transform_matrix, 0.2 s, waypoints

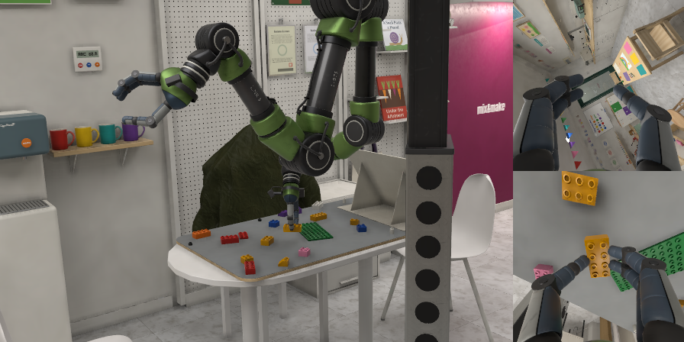R 347 -315 810, 0 -1 -100, 11 -99 1, 26, tips 0 -21 144, 12 21 146, -12 21 146. L 491 550 1322, 91 28 -29, -39 38 -84, 43, tips 0 30 145, 12 -29 146, -12 -29 146. Base. Camera -111 1639 1422, 28 -94 -20, -96 -28 -4
right matrix: 0.994 0.114 -0.001 0.347 0.114 -0.993 -0.011 -0.315 -0.002 0.011 -1.000 0.810; gripper: 0.026; thumb: 0.000 -0.021 0.144; index: 0.012 0.021 0.146; middle: -0.012 0.021 0.146
left matrix: 0.124 -0.386 0.914 0.491 -0.881 0.382 0.280 0.550 -0.457 -0.840 -0.293 1.322; gripper: 0.043; thumb: 0.000 0.030 0.145; index: 0.012 -0.029 0.146; middle: -0.012 -0.029 0.146
base: 0.000 0.000 0.000

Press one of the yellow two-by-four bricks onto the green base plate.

right matrix: 0.970 -0.241 -0.010 0.326 -0.241 -0.970 -0.019 -0.347 -0.005 0.020 -1.000 0.813; gripper: 0.011; thumb: 0.000 -0.003 0.137; index: 0.012 0.006 0.140; middle: -0.012 0.006 0.140
left matrix: 0.124 -0.386 0.914 0.491 -0.881 0.382 0.281 0.550 -0.457 -0.840 -0.293 1.322; thumb: 0.000 0.030 0.146; index: 0.012 -0.030 0.146; middle: -0.012 -0.030 0.146
